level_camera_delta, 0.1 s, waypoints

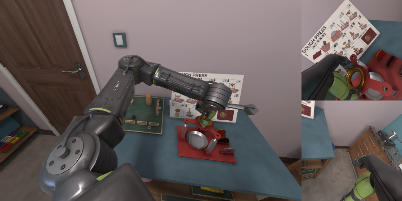R 496 322 -62, 0 100 0, 78 0 63, 96, tips 15 -12 123, 21 106 124, 4 106 125, -13 107 122, -28 104 102. L 246 394 358, -1 100 0, -42 0 -91, 54, tips 15 -13 124, 24 -82 125, 6 -81 125, -10 -43 55, -22 -42 50. Base. Head 51 38. Camera 573, 0 62 79, 100 0 0

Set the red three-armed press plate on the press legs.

R500500500500500500500 L500510500500500501486t502471494i499516498m500515497r500500500l500500500 B501500499 E498500
